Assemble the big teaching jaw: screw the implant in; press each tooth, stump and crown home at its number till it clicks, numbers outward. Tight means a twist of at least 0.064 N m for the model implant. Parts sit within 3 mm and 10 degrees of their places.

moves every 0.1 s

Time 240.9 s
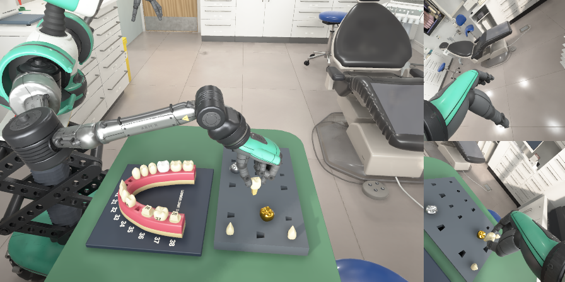C533 R521611381500600499596500528008t515530624i515562625m507545563r490542556l478542551e418580375 L427578619500600499403500477096t515512623i521394624m504394625r487393622l472396602e349592620

R440499502501480501500r500502499
R440500501501480501500
R440501501501481501500e449489491
R439501501501481501500e451494494
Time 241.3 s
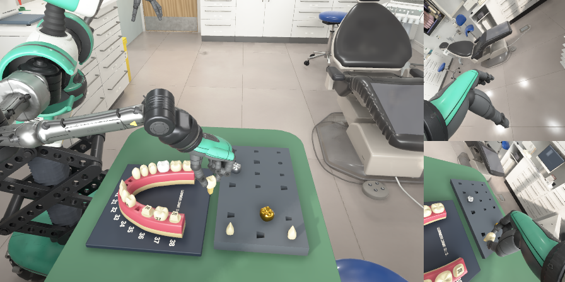C533 R497610381501600499585500553008t515530624i515562625m507545563r490543556l478542551e397575369 L427578619500600499403500477096t515512623i521394624m504394625r487393622l472396602e349592620

R439501502501480501500e453496498
R440499502502480501500
R439503502501480502500
R440502502501481501500
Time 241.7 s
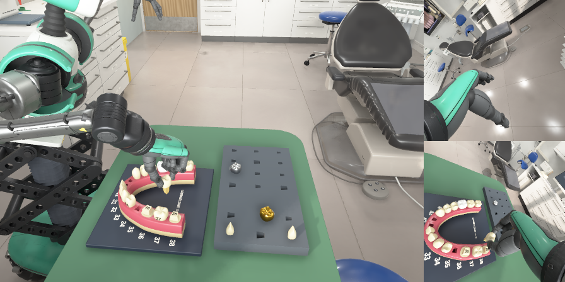C533 R472610382501600499567500574008t515530624i515562625m507545563r490543556l478542551e378573369 L427578619500600499403500477096t515512623i521394624m504394625r487393622l472396602e349593620

R447508501501483501500
R459515500501486501500
R475521501501490501500
R489521500
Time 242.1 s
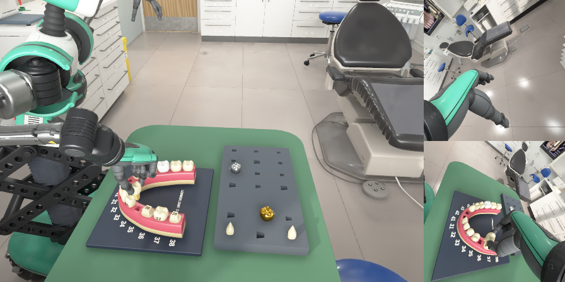C533 R458617382501600500553500585008t515530624i515562625m507545563r490543556l478542551e365574372 L427578619500600499403500477096t515512623i521394624m504394625r487393622l472396602e349593620

R497516500
hold
hold
hold
hold
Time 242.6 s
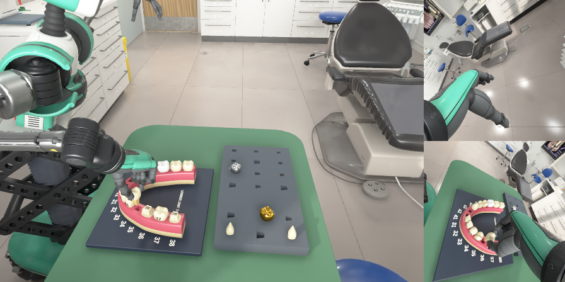C533 R457619382500600500553500585008t515530624i515562625m507545563r490543556l478542551e365574372 L427578619500600499403500477096t515512623i521394624m504394625r487393622l472396602e349593620

R501504499
R501508499
R500508499500501500500
R500506500
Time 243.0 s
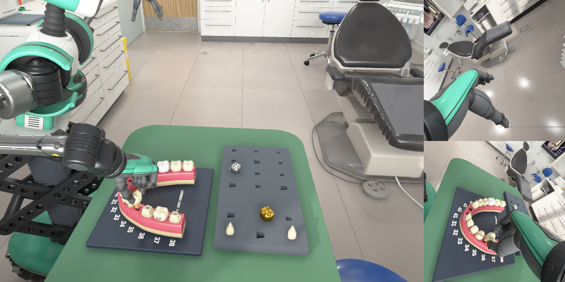C533 R457622382500600500554500584008t515530624i515562625m507545563r490543556l478542551e365575372 L427578619500600499403500477096t515512623i521394624m504394625r487393622l472396602e349593620

R500505500
R500505500
hold
hold
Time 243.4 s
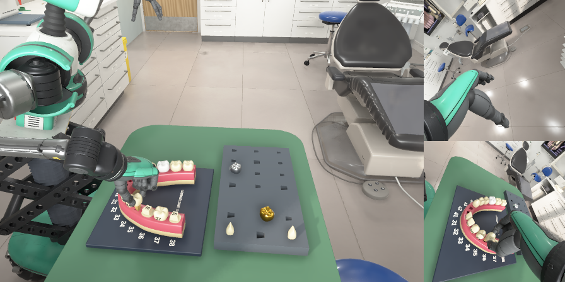C533 R458624382500600500554500584008t515530624i515562625m507545563r490543556l478542551e365575372 L427578619500600499403500477096t515512623i521394624m504394625r487393622l472396602e349593620

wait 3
R500504500
R500508500
R500510500
R500509500
